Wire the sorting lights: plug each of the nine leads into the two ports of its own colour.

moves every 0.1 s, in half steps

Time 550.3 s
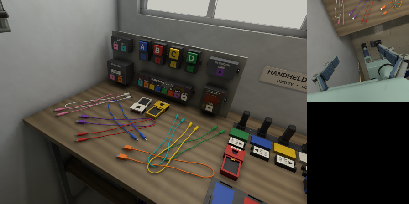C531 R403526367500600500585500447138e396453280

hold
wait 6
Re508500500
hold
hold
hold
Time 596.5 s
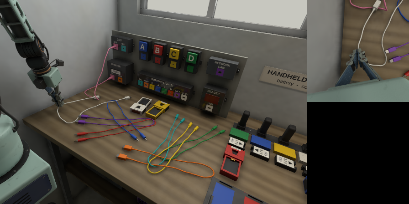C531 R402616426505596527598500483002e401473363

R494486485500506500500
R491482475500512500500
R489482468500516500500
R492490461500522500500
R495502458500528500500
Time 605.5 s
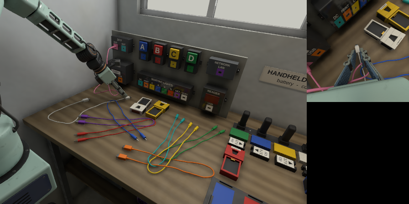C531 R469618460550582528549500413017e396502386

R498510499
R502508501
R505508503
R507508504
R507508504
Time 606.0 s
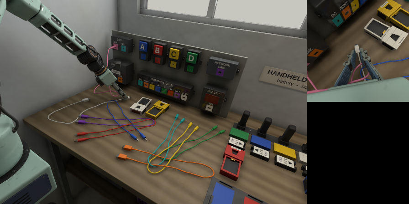C531 R470620460550582528549500413017e396504388

R507508502
R500500500
hold
hold
hold
hold
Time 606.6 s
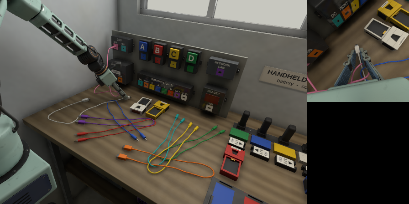C531 R470620460550582528549500413017e396504388

hold
R500500500500500500483
hold
hold
R499500498
hold
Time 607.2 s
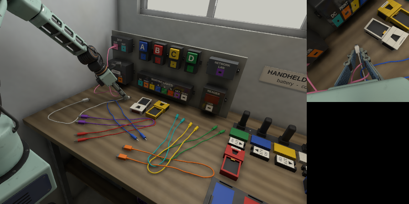C531 R470620460550582528549500413016e396504388

R500500500
hold
hold
R500500500500500500508
hold
R500498500500500500510
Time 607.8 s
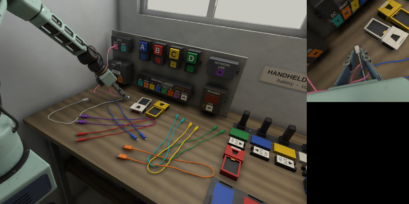C531 R470620460550582528549500413018e396504388

R500498500500500500508
hold
hold
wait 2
R502502501
R505506503
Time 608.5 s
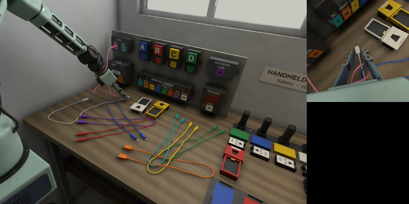C531 R471620460550582528549500413025e396504388

R507510504
R505508503
hold
hold
R498502501500500500476
hold
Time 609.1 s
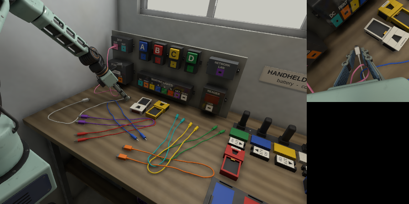C531 R472622461550582528549500413025e397505389

hold
R501500502
hold
hold
hold
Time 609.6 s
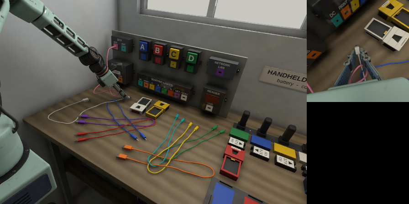C531 R472622461550582528549500413016e397505389

hold
R495496495
R489488490
R488472487500498500500
R494458479500496500500
